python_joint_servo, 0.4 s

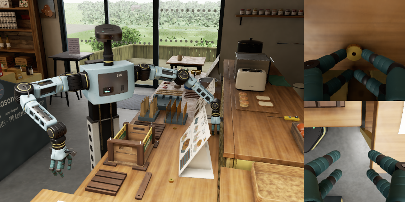R joints 101 82 -123 105 -95 67 -110, 403 -416 900, 0 0 -100, 69 -72 0, 43, tips 18 -30 131, 19 29 131, -19 29 131, -19 -30 131. L joints 70 73 -122 46 -53 46 95, 354 678 797, 6 6 -100, -69 72 0, 20, tips 19 18 131, 19 -19 131, -19 -8 127, -19 7 127. Torso joints 756. Base. Camera 1567 -613 1676, -80 49 -35, 52 85 0
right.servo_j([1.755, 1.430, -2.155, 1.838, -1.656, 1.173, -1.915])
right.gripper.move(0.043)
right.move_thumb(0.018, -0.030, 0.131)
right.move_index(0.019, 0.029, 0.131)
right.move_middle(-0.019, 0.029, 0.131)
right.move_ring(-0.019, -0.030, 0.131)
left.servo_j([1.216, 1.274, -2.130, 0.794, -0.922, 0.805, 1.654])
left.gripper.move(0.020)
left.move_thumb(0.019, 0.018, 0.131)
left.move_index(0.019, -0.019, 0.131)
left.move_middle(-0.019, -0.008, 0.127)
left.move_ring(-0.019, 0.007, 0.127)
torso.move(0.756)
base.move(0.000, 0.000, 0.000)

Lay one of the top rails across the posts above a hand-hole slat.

right.servo_j([1.755, 1.432, -2.155, 1.839, -1.656, 1.173, -1.916])
left.servo_j([1.460, 1.442, -2.126, 1.001, -1.203, 0.929, 1.799])
left.gripper.move(0.006)
left.move_thumb(0.019, 0.011, 0.128)
left.move_index(0.019, -0.006, 0.126)
left.move_middle(-0.019, -0.007, 0.126)
left.move_ring(-0.019, 0.006, 0.126)
